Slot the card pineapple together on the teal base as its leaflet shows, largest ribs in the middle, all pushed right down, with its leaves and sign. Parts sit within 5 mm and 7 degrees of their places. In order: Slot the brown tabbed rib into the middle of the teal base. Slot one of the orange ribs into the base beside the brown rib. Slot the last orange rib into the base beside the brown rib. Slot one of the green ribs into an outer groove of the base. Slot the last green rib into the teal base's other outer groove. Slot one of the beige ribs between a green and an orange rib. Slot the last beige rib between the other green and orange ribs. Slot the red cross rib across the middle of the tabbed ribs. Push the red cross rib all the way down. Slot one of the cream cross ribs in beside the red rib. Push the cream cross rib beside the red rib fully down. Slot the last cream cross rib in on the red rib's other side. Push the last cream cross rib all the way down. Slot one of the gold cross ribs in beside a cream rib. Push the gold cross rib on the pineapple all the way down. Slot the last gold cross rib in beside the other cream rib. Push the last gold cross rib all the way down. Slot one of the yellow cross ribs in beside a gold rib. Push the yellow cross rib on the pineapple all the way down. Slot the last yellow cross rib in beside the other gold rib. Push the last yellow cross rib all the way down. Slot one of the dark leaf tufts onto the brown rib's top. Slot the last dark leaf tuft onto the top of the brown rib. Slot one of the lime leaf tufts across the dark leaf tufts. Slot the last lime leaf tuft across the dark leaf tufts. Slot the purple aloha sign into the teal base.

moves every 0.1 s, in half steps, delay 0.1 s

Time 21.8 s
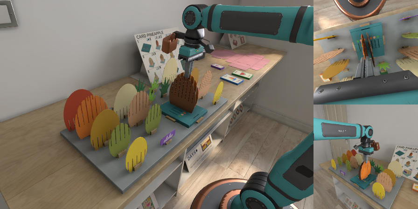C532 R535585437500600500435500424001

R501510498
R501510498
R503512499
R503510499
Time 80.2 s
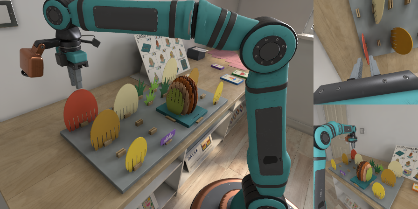C532 R432584400500600500575500434020

R504524500
R504522500
R503518497
R503512497
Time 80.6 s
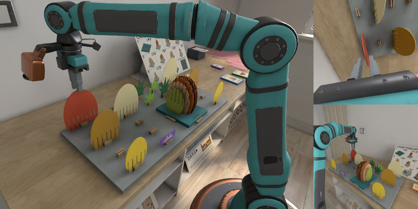C532 R432587400500600500575500434020

hold
hold
hold
R502498501500500500480
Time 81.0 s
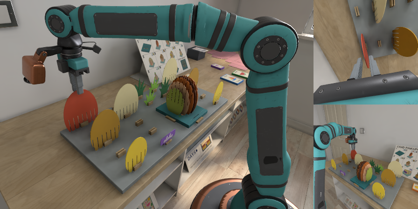C532 R432589399500600500575500434020

hold
hold
hold
R503484499
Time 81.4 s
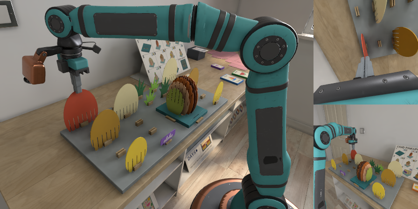C532 R432589400500600500575500434001

R504460500
R504434500
R504412500
R508396501
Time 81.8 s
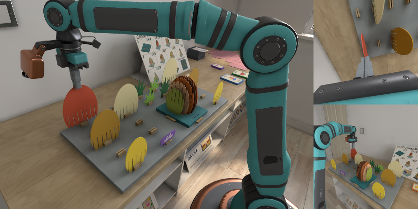C532 R432583400500600500575500434001

R517382505
R537374510
R557376518
R577386523
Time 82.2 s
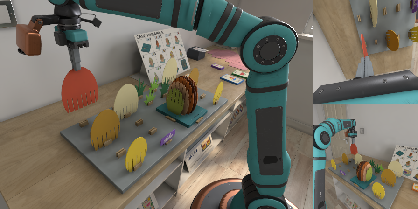C532 R435565401500600500575500434001

R592398529
R605410534
R614420538
R620430540
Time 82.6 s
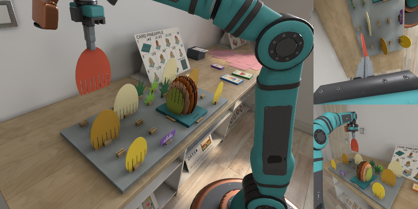C532 R449550405500600500575500434001

R625440542
R627448543
R631456544
R631460544
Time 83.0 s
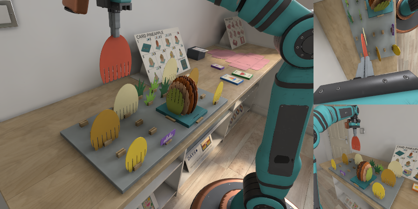C532 R468541412500600500575500434001

R633466543
R633472543
R635476544
R635482544
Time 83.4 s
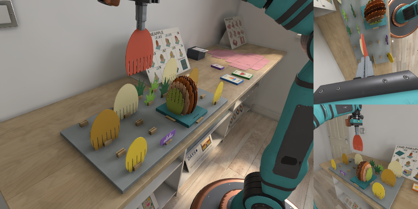C532 R488536419500600500575500434001

R634486546
R634492546
R636498547
R633506543
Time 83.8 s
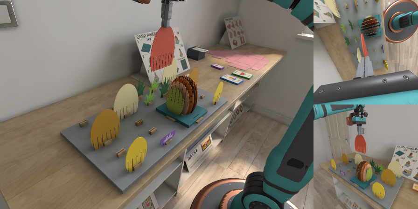C532 R509534426500600500575500434001

R628518541
R607530535
R578540526
R547540516
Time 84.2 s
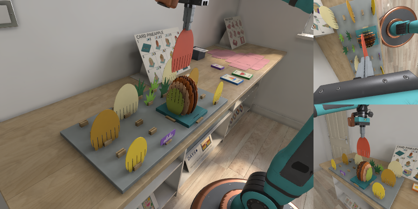C532 R528537432500600500575500434001

R523534507
R510522502
hold
hold
